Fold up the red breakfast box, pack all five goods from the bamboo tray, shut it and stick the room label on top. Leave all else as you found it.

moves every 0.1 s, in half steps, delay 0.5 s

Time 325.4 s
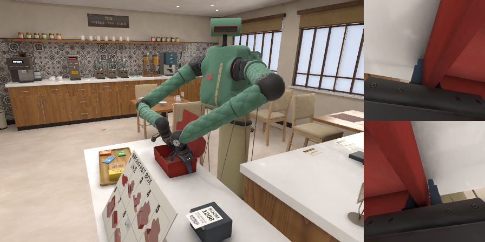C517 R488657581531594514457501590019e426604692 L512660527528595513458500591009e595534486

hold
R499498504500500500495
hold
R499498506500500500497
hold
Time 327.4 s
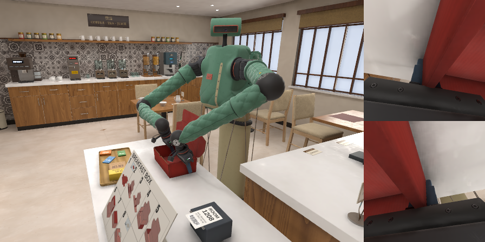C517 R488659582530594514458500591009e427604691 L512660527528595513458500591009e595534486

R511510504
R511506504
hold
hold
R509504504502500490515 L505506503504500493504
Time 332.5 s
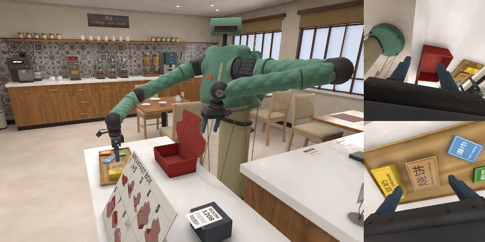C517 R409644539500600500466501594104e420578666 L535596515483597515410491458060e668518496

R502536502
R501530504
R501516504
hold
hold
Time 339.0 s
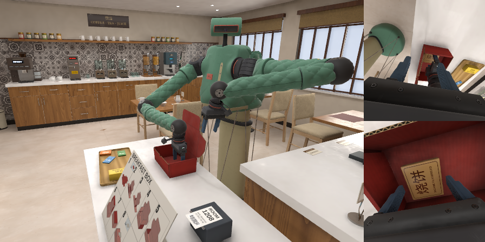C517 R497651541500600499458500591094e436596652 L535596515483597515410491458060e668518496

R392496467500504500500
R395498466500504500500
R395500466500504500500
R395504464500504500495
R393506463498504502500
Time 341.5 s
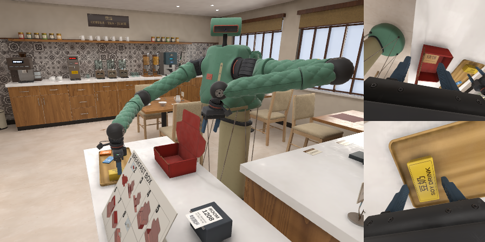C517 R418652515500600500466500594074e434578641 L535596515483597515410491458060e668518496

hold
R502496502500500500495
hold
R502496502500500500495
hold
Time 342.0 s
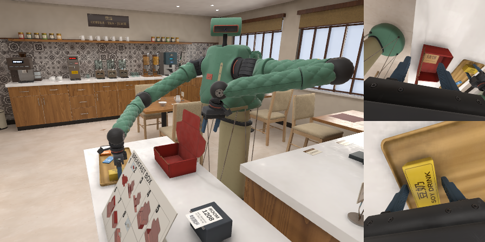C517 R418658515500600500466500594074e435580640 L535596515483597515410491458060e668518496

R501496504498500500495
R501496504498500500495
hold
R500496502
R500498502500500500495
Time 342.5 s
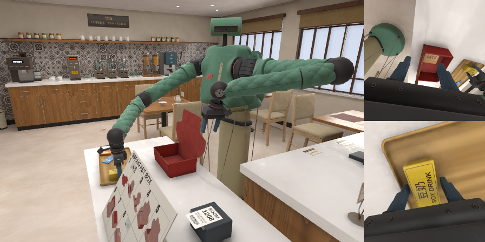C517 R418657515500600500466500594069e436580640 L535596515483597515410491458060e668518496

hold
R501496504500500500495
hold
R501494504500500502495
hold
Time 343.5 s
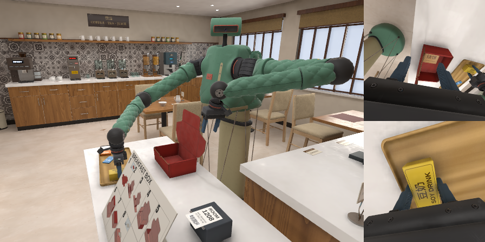C517 R418658515500600500466500594052e435580640 L535596515483597515410491458060e668518496

R499442504
R501442504
R502460502
hold
R502496502
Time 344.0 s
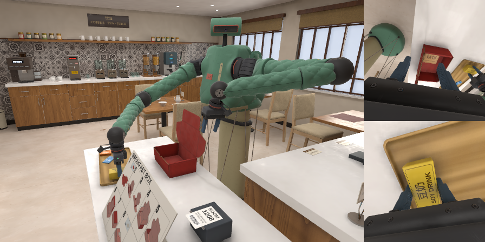C517 R418655515499600500466500594052e435580640 L535596515483597515410491458060e668518496

hold
R507492508
R536478522
R569462539500498500500
R585454551
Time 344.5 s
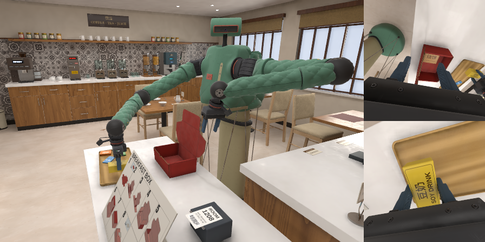C517 R418646515500600500466500594052e432577641 L535596515483597515410491458060e668518496

R590454558500496498500
R587460561
R587466561500496498500
R585472563
R584474569502496498500
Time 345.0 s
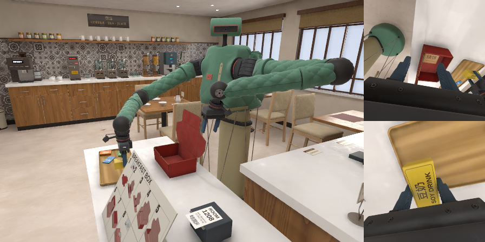C517 R427642520499600500465500594052e429577646 L535596515483597515410491458060e668518496

R583478573
R586480575500496498500
R586486575
R586492575500496498500
R583496571
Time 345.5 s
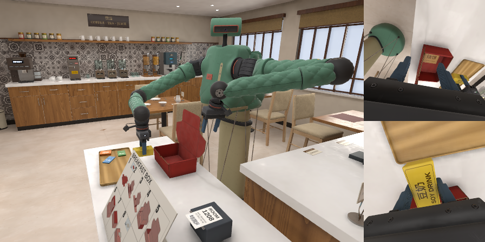C517 R450633535499600499463500593052e424580659 L535596515483597515410491458060e668518496

R584502569502496500500
R574520558
R558544545500498498500
R533566527
R512580513
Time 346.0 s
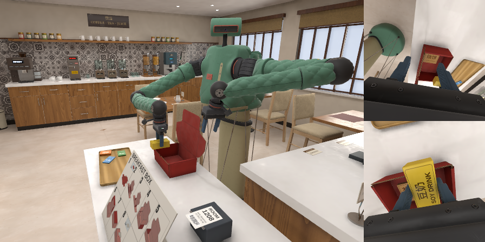C517 R472630554500600499460501592052e421583669 L535596515483597515410491458060e668518496

R501584504
R500582502
R500562502
R502538502500500502514
R502516502500500502511
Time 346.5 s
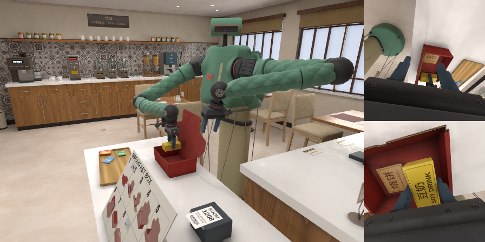C517 R486641564500600500458500591052e423591674 L535596515483597515410491458060e668518496

hold
hold
hold
hold
R499490504
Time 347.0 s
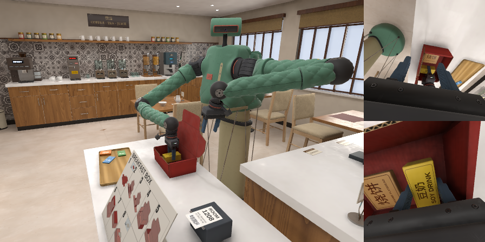C517 R486658564500600500458500591052e427599676 L535596515483597515410491458060e668518496

R501452504
R500408502
R490386498500496500500
R477392495500492500500
R443426490500482498500
R409458485500472498500
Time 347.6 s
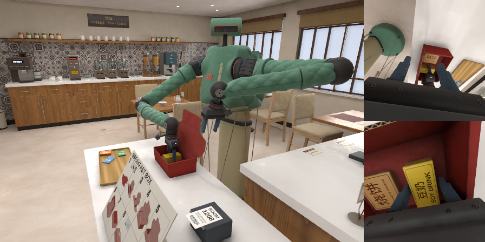C517 R486657565500600500458500591063e427599676 L535596515483597515409491458060e668518496

R390482487500468500500
R385494492500466500500
R390502497500468500500
R390506499500470500504
R389510501500472502500
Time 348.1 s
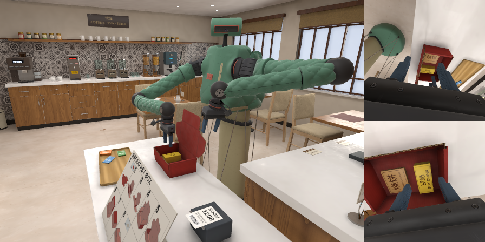C517 R478634563500600500450500587063e421588675 L535596515483597515410491458060e668518496

R391514504498472502500
R389518505498470500500
R388518507500470500500
R390520507500472502500
R390522507500472502500
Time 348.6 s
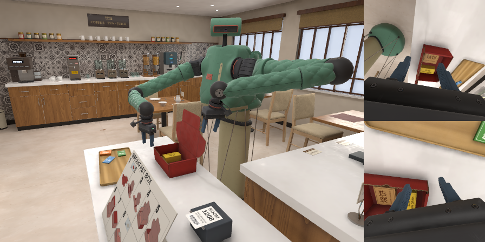C517 R448634560501600501427500569066e415578682 L535596515483597515410491458060e668518496

R390524509500470500500
R390524509498468500503
R390524509498466502500
R396522507498468502500
R438510505500480502500
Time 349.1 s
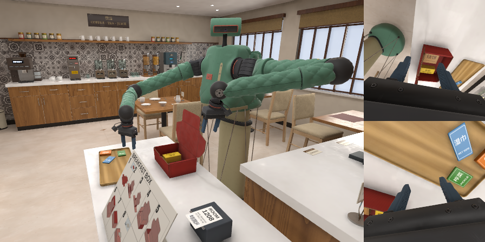C517 R419640561501600501412500547067e412574687 L535596515483597515410491458060e668518496

R479502504
hold
hold
hold
hold
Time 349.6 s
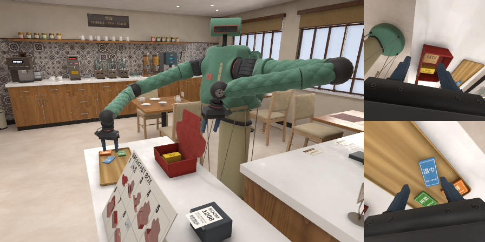C517 R391646563501600500402501521070e411571687 L535596515483597515410491458060e668518496

hold
hold
R500534502500498500497
R500566500
R502570500498498500500
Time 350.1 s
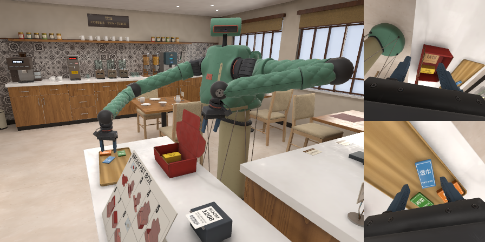C517 R391646563500600500402500519070e411571687 L535596515483597515410491458060e668518496

R500546502
R501524504
hold
hold
R500496502500500500495
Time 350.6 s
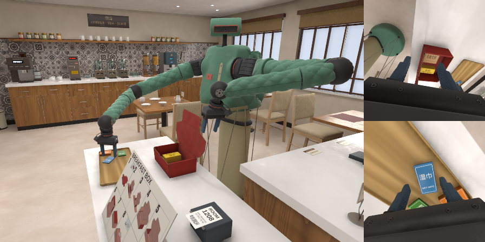C517 R391656562500600501402500519067e412574686 L535596515483597515410491458060e668518496

hold
R500498502500500500495
R502496502500500500495
hold
R501496504500500500495
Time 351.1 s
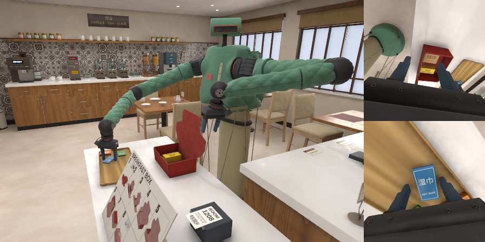C517 R391660563500600500402500518067e413577685 L535596515483597515410491458060e668518496

R499498504500500500495
R500498502500500500495
R502496502500500500495
R502496502
hold
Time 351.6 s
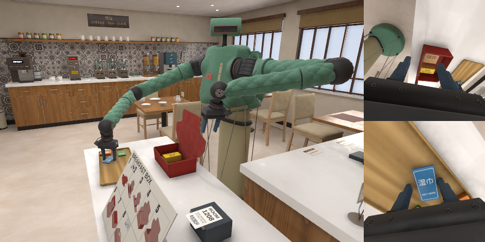C517 R391660562500600500402500518055e413577685 L535596515483597515410491458060e668518496

R502498502500500500495
hold
R501498504500500500495
hold
R500498502498500500495
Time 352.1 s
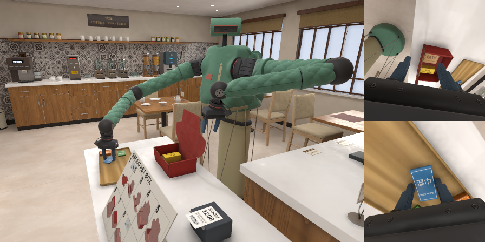C517 R391660562500600500402500518048e413577685 L535596515483597515410491458060e668518496

R500498502498500500504
R500494502
R502476502
R502454502
R499442504
R499446504
R501466504
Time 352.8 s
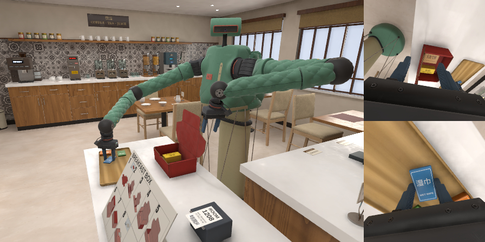C517 R391660562501600500402501518044e413577685 L535596515483597515410491458060e668518496

hold
hold
hold
R500496502
hold
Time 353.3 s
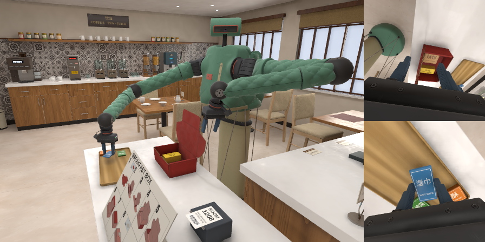C517 R391650563500600499402500518044e411573687 L535596515483597515410491458060e668518496

hold
R500496502
hold
hold
hold
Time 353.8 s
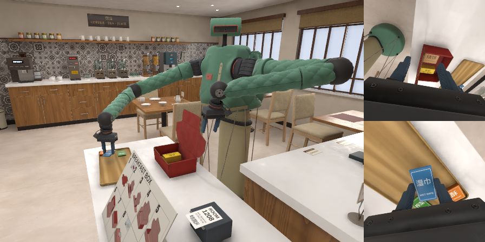C517 R391649562501600500402501518044e411572687 L535596515483597515410491458060e668518496

R543486507500514500500
R586474508500528500500
R607468508502534500500
R605468508502534500500
R605470506500532500500
R605472504500530498500
R606472502500530498500
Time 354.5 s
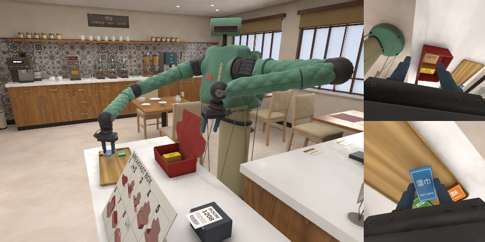C517 R393648563501600500402501522044e411572688 L535596515483597515410491458060e668518496

R606472500500530500500
R606474500500530500500
R610474501500530498500e514514464
R608476502502528498500
R606480502500528500500
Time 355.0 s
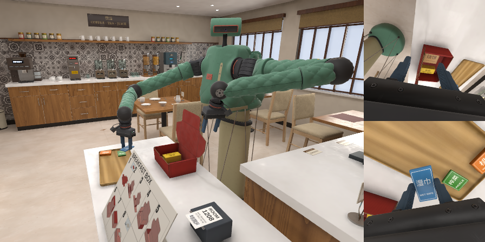C517 R421641563500600500413500549044e411575690 L535596515483597515410491458060e668518496

R608486502500528500500
R609488505500528500500
R607492506500528498500
R606502510500528498500
R590524511500524500500
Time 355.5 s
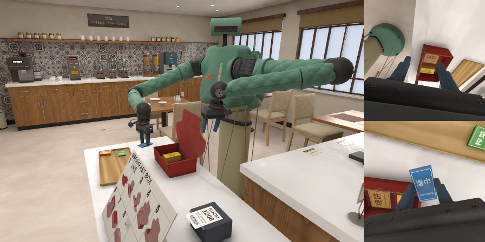C517 R449634563500600500430500571044e414578685 L535596515483597515410491458060e668518496

R565546510500518500500
R539570508500510500500
R511574506
R501562504
R500540502500500500514
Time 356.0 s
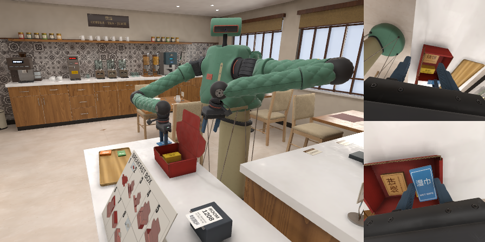C517 R477633563500600500450500587044e420586676 L535596515483597515410491458060e668518496

R502520502500500500511
hold
hold
hold
hold
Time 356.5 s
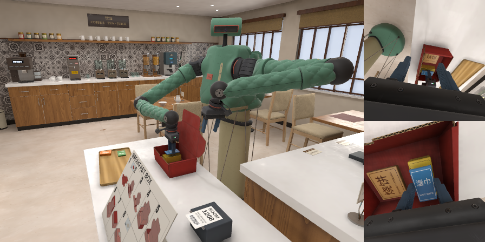C517 R486649564500600501458499591044e426596675 L535596515483597515410491458060e668518496

R500490502
R500452502
R495414503500500500504
R471408504500502500500
R442426504500504500510
R414452508
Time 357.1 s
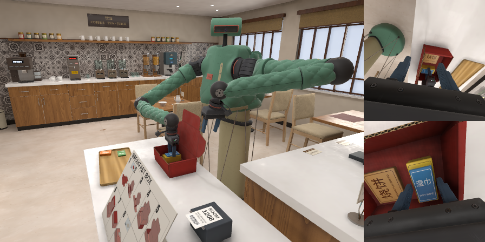C517 R486652564500600501458499591055e426597675 L535596515483597515410491458060e668518496

R399476515500502500505
R391494522500504500500
R394502527500504500505
R400512530500504500500
R397518531500504500505
